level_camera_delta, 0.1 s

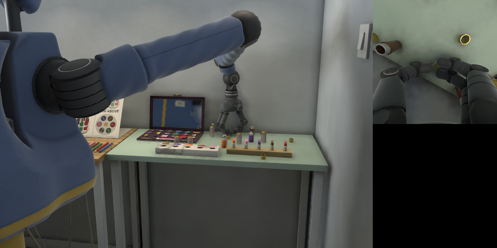R 211 452 1669, 4 100 3, -94 4 -33, 5, tips 0 -15 158, 15 13 160, -15 12 160. Base. Camera 459, 0 24 97, 100 1 0

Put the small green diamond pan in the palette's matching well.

R500498500500500500495t500502499i500497499m500499499 B500500500
